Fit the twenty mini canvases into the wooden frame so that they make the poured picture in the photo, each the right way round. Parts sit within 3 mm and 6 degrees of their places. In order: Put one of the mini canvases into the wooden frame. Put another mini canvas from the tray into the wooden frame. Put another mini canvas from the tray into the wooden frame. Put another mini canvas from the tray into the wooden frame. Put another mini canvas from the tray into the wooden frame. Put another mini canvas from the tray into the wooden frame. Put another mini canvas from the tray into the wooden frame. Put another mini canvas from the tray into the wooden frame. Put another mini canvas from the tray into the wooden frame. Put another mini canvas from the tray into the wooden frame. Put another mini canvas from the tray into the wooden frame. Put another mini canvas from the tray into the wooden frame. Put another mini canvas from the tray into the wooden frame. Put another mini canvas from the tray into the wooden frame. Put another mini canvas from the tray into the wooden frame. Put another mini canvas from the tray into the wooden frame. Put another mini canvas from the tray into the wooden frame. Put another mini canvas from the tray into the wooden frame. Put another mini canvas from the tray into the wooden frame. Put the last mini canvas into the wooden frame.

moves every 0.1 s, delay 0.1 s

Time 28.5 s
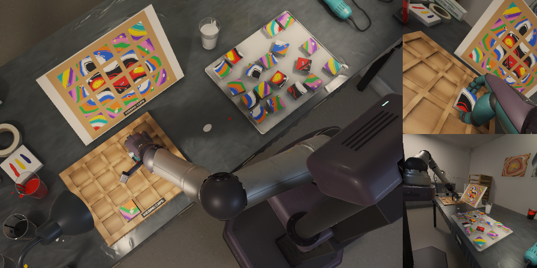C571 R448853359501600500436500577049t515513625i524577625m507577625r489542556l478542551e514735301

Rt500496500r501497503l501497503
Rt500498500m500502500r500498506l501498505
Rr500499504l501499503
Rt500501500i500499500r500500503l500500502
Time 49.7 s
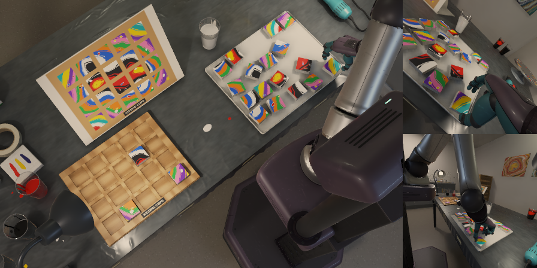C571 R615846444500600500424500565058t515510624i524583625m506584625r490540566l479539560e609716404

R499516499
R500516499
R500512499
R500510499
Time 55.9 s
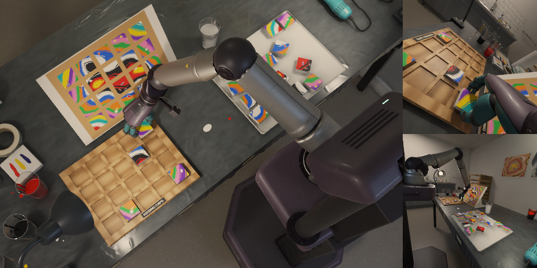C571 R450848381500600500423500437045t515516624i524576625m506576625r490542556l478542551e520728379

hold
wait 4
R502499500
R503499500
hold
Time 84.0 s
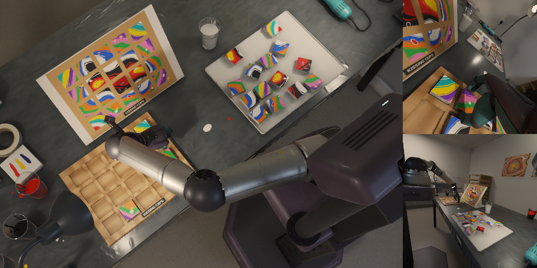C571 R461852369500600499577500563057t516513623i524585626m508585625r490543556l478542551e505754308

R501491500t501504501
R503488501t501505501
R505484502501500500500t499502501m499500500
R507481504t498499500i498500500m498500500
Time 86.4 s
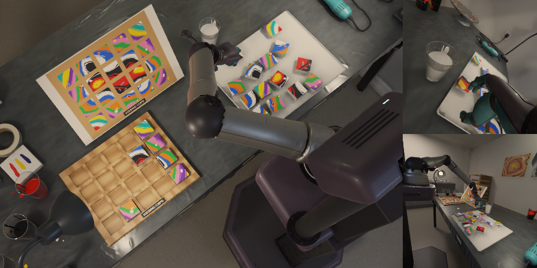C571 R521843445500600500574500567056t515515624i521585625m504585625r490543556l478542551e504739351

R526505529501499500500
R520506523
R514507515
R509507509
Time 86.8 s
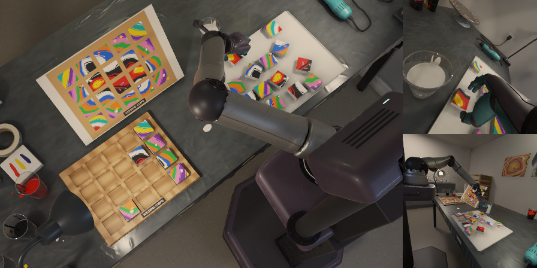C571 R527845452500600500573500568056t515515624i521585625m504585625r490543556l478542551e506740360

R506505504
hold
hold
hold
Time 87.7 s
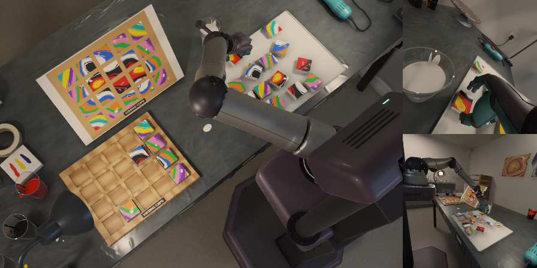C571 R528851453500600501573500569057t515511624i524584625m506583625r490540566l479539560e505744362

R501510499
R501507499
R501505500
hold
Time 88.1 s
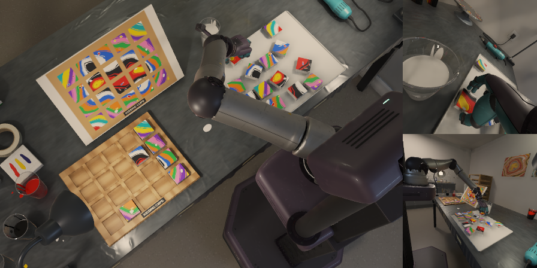C571 R528854453500600501573500569057t515511624i524583625m506583625r490540566l479539559e504747363

hold
hold
Rt500505500i500495500m500495500
hold
Rt500505500i500495500m500495500
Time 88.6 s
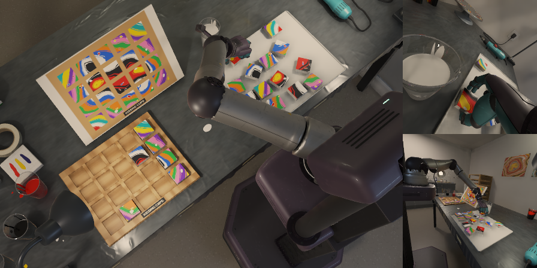C571 R528854453500600501573500569051t515514624i524580626m506580625r490540566l479539559e504747363

Rt500504500i500495500m500495500
Rt500499500i500495500m500495500
Rt500501500i500499500m500499500
Rt501508499i500498499m500499499r500501498l500501499
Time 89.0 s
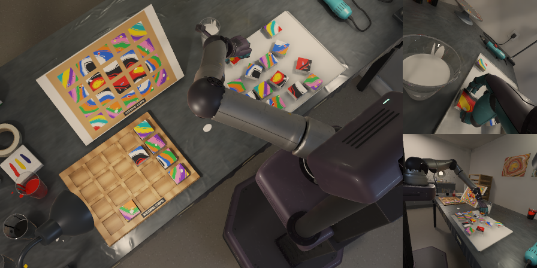C571 R528854453500600501573500569048t515514624i524577626m506577625r490540566l479539559e504747363

Rt501515498i499497499m500497499r500500497l501500497
Rt501516498i499494499m500495499
R501496500i499492499m500493499r500500497l501501497
R501491500m500492498r500500497l501501497
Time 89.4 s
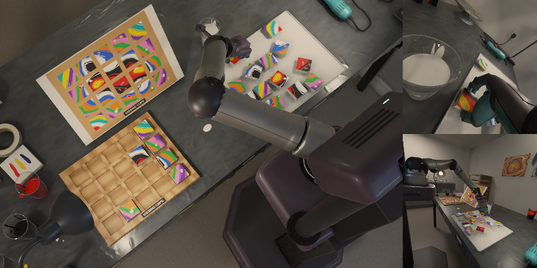C571 R528854453500600501573500569046t515517624i524578625m507578625r490540564l479539557e504747363

R501485500
R501480498500499500500t501514498r500500497l500500498
R499477495500493500500
R495476490500485500500r500501497l500500498
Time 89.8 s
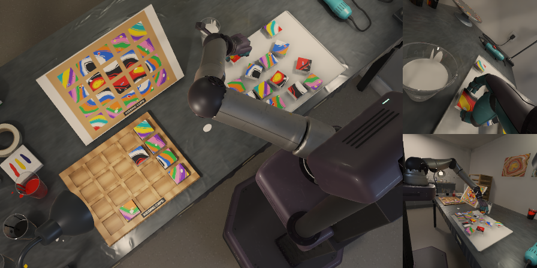C571 R527848453500600501571500570045t515517624i524577625m507577625r490540560l479540554e505742361

R489480481500475500500
R484485473500468500500
R480491468500463500500r500501498l500501499
R479494466500461501500
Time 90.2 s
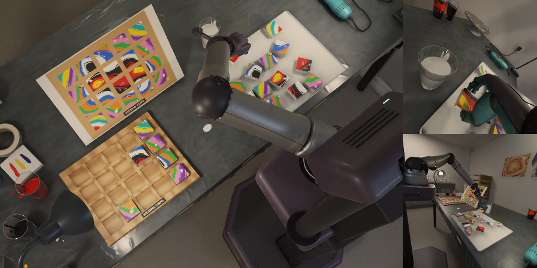C571 R524843447500600501550500587045t515517624i524577625m507577625r490541558l479540552e509730355

R479496465500460501500
R478496465500460501500
R478497465500460500500r499501499l500501499
R478498465500460500500
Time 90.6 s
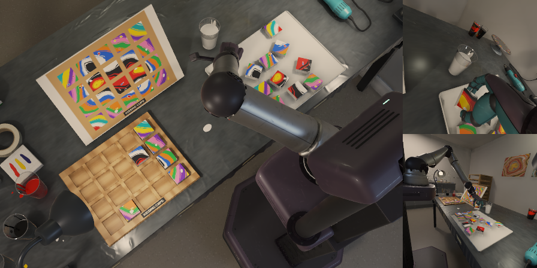C571 R515842434500600500500500600045t515517624i524577625m507577625r490542556l478541551e516719355

R478499465500460500500
R478499465500460501500
R478499465499460501500
R478499465499460501500
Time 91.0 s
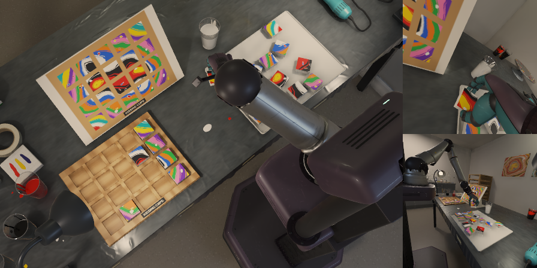C571 R508842422500600500455500589045t515517624i524577625m507577625r489542556l478542551e523711359

R478499465499460501500
R478499466500460501500e518492518
R479499465499460500500e516494517
R479499465499460500500
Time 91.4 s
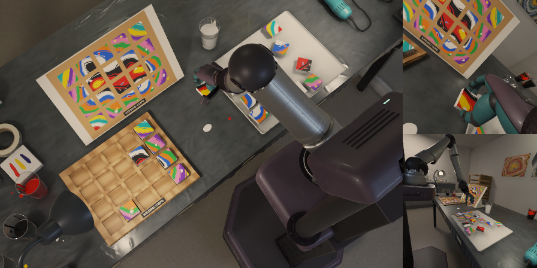C571 R500842410500600500420500560045t515517624i524577625m507577625r489542556l478542551e529708365

R479499466499460500500
R479500466500460500500
R479500466500460500500e506502513
R478500466499460500500e502504509
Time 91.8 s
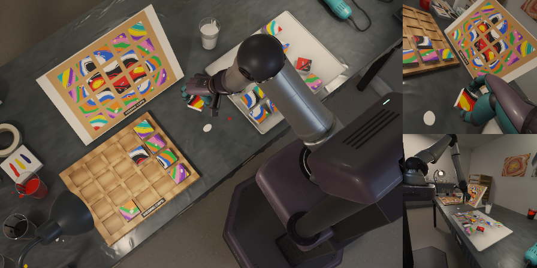C571 R494842400500600500403500523045t515517624i524577625m507577625r489542556l478542551e532707370

R479500466499461500500e498506506
R479500466499461500500e493507502
R479499467500461500500
R478499466500460500500
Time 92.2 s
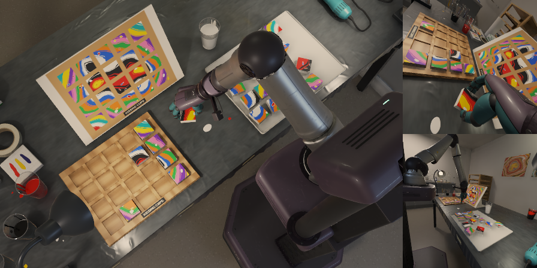C571 R485842387500600500404500472045t515517624i524577625m507577625r489542556l478542551e531709371

R478499466500460500500
R479500465499460500500
R479500465499460500500
R479500465499460500500
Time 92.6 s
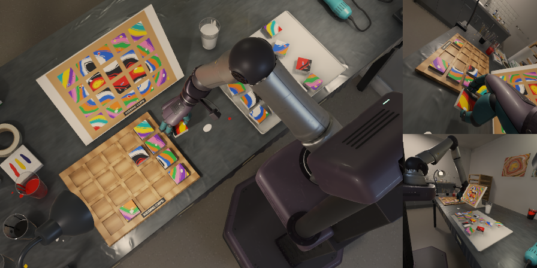C571 R478842375500600500427500432045t515517624i524577625m507577625r489542556l478542551e525713367

R479500466500460500500
R479501466500460500500
R479501466500460500500
R479501465500460500500
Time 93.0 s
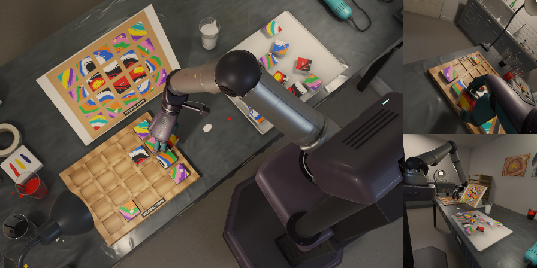C571 R471842365501600500460500408045t515517624i524577625m507577625r489542556l478542551e518719362

R479502466500460500500
R480502468500460500500
R482503471500461500500
R484504475500461500500
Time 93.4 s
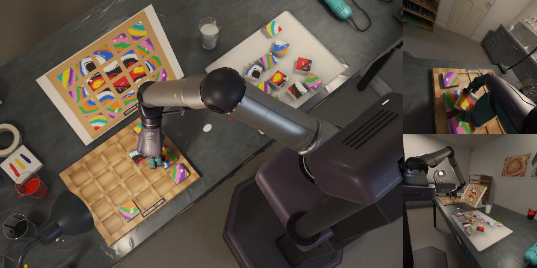C571 R463843353501600500511500401045t515517624i524577625m507577625r489542556l478542551e510727355

R488505479500461500500
R490505483500461500500e482531474
R493506487500467500500e484528471
R496506491500475500500e487524472
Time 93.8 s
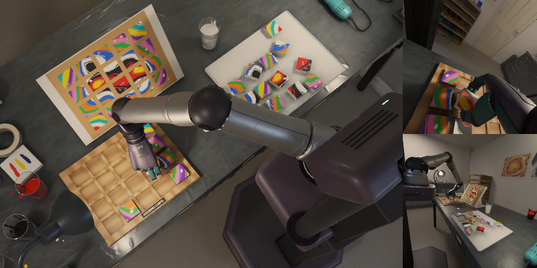C571 R459845347501600500553500415045t515517624i524577625m507577625r489542556l478542551e505736347

R499507495500485500500e491518481
R500508498
R501507499
hold
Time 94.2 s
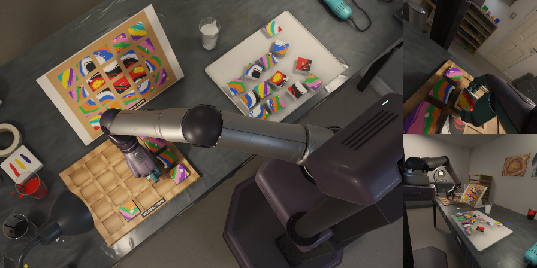C571 R459847346501600500563500423045t515517624i524577625m507577625r489542556l478542551e503741342

R501502499
hold
R501500500
hold
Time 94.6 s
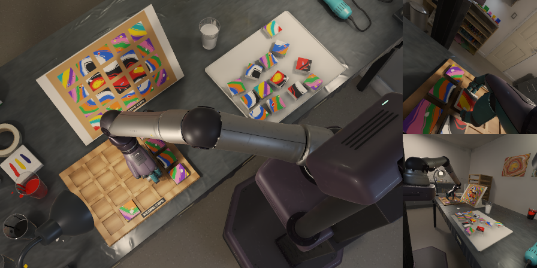C571 R459849345501600500563500423045t515517624i524577625m507577625r489542556l478542551e502741342

hold
R502502500500499500500
R503506501500498500500
R503508501
R502508500
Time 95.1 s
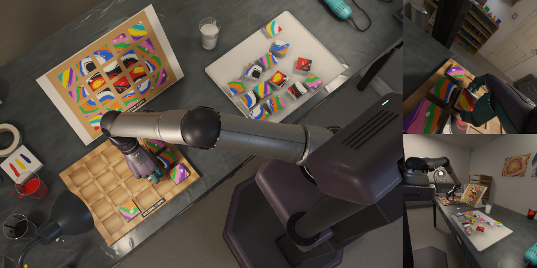C571 R459851346501600500565500424045t515517624i524577625m507577625r489542556l478542551e502743342

R501506500
R501505499
hold
hold
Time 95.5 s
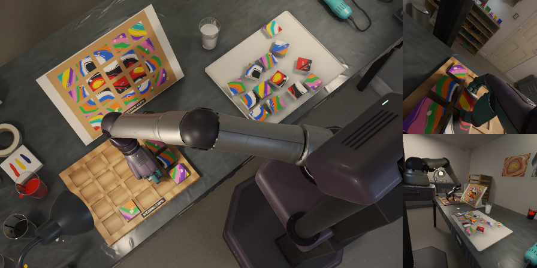C571 R459852346501600500565500424045t515517624i524577625m507577625r489542556l478542551e501744342

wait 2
Rt498496499i500507500m500505500r500501500
Rt497493499
Rt497492499m501506500
Rt498493500i500506500m501506500
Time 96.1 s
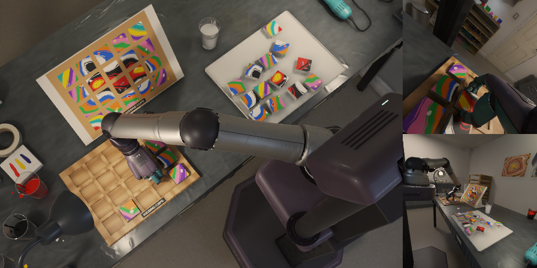C571 R459852346501600500565500424054t513513623i524583625m507582625r490543556l478542551e501744342

Rt499496501i500502500
Rt500498502m500502500
Rt501501502
Rt501502501
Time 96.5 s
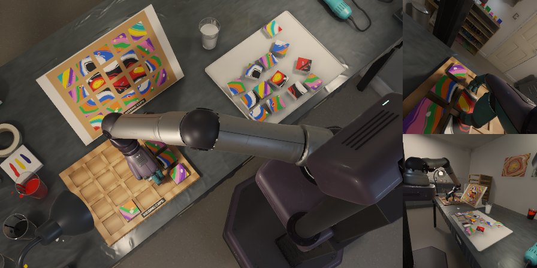C571 R459852345501600500565500424058t513513625i524586625m508586625r490543556l478542551e501744342

Rt502502500m500499500
Rt502500499
Rt501496499
Rt501496499
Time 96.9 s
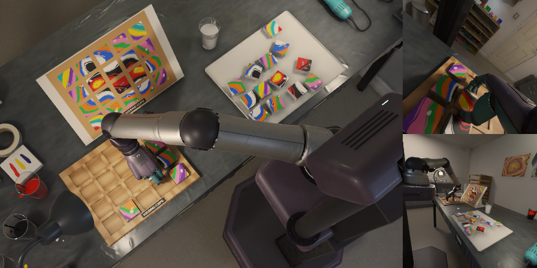C571 R459852346501600500565500424055t515515624i524585625m507585625r490543556l478542551e501744342

Rt501495499
Rt501496499
R501498501t501497499
R501496501t501498500
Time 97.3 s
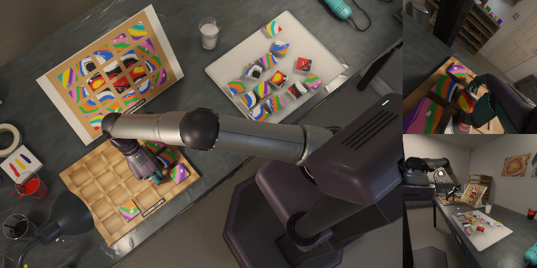C571 R459852345501600500565500424057t515513623i524585625m507585625r490543556l478542551e501744342

R502492500t502500500
R502489499t502502501
R504485497t502503501
R505482495500500501500t498502501m499500500
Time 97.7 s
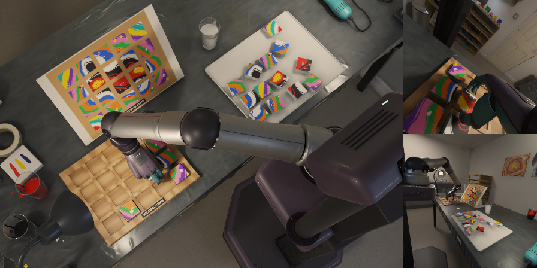C571 R459850346501600500565500424056t517514624i524585625m507585625r490543556l478542551e502742341

R509480497500502501500t497500500i499500500m498501500
R514481502500506501500t496499500i498500500
R522484510500512500500m498501500
R532489517500517500500
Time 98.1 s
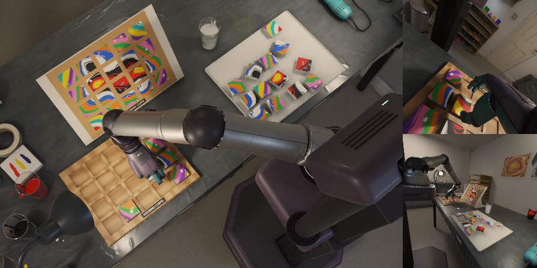C571 R462844345500600500562500422055t514515624i522586625m506585625r490543556l478542551e505734341

R543493524500521500500i499500500
R553496529500523500500
R559497533500523500500e522469525
R561498534499523500500
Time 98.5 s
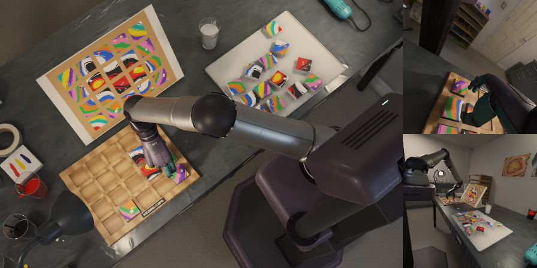C571 R479842355500600500539501408056t513515624i521586625m505586625r490543556l478542551e511723347

R561499535500523500500
R562499534500524500500
R562499534500524500500
R562499534500524500500
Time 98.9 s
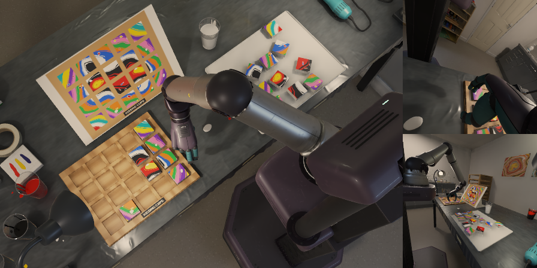C571 R496842366500600500516500401056t513515624i521586625m505586625r490543556l478542551e519715357

R562500535500523500500
R561500535500523500500
R562500535500523500500
R561500534500523499500
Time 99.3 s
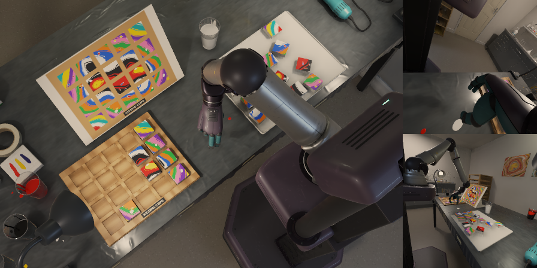C571 R518842379499600500485500401056t513515624i521586625m505586625r490543556l478542551e526712368

R560501533500523499500
R556503530500523499500
R549504527500524500500
R543505523500524500500
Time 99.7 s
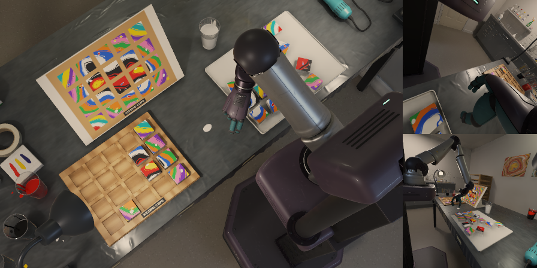C571 R535842389500600500462500407056t513515624i521586625m505586625r490543556l478542551e533713380

R535505520500524500500
R529506516500523500500
R521507511501521500500
R514507507501517500500
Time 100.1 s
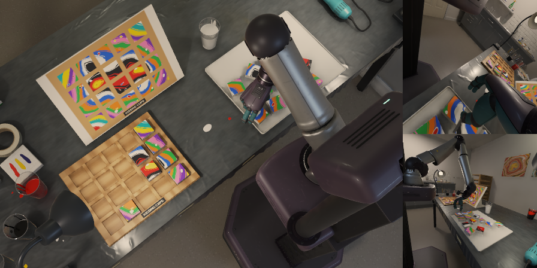C571 R547845396500600500436500423056t513515624i521586625m505586625r490543556l478542551e539715388

R508506503500511500500
R504503501500506500500
hold
hold
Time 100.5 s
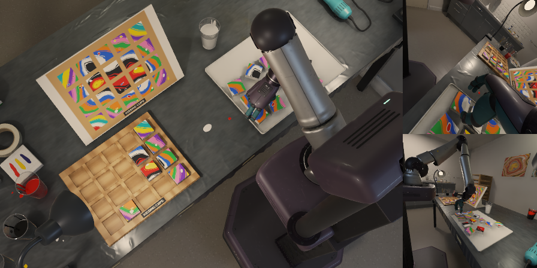C571 R549846397500600500429500430056t513515624i521586625m505586625r490543556l478542551e540716391

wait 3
R500500500
hold
hold
R501500499
hold
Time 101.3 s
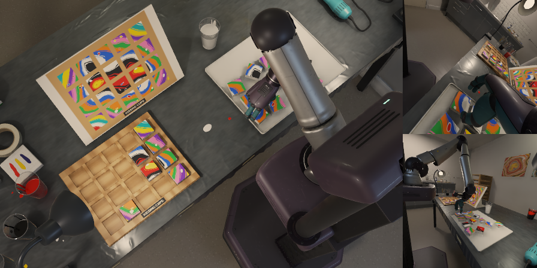C571 R549846397500600500429500430056t513515624i521586625m505586625r490543556l478542551e540716391

hold
R501506499t502496500i503497500m502498500r500497510l501497509
R501512500
R501516500i502498500
R501516500r500500502l500500502
R501513499r500500501
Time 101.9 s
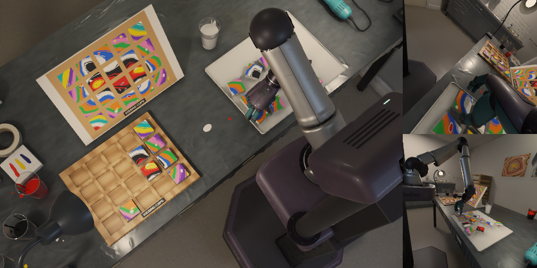C571 R549851397500600500429500430057t515511624i524583625m507584625r490540566l479539559e539720394

R501510499
R501507500
R501504500
R501502500
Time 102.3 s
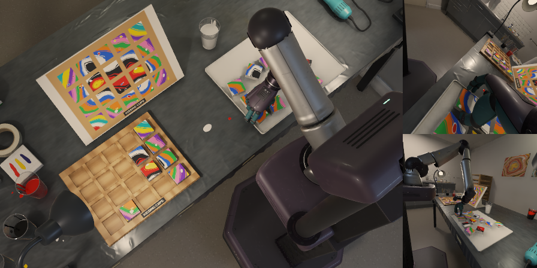C571 R549854397500600500429500430057t515511624i524583625m507584625r490540566l478539559e539723396

hold
hold
hold
Rt500505500i500495500m500495500
hold
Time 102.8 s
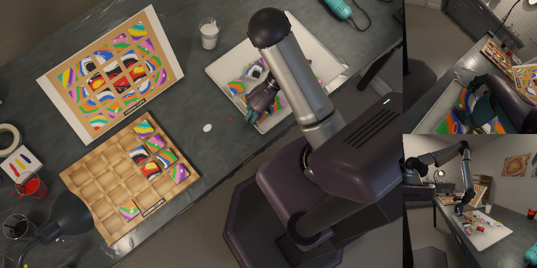C571 R549854397500600500429500430056t515512624i524582625m507583625r490540566l478539559e539723396

Rt500505500i500495500
Rt500504500i500495500m500495500
Rt500499500i500495500
Ri500501500m500499500
Rt500506500i500499500r500500499
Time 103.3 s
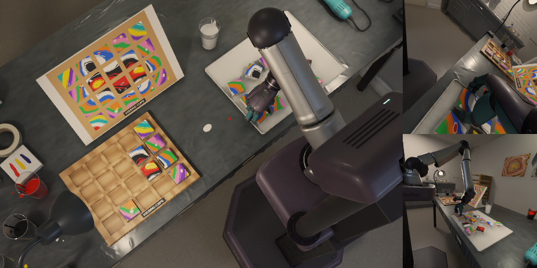C571 R549854397500600500429500430048t515513624i524577625m507577625r490540566l478539559e539723396

Rt501513499i500497500m500498500r500500497l501501498
Rt501516498i499493499m500494499
Rt501513498i499492499m499493498r500500497l501501497
R500496499t501514498i499490499m499491498r500500497
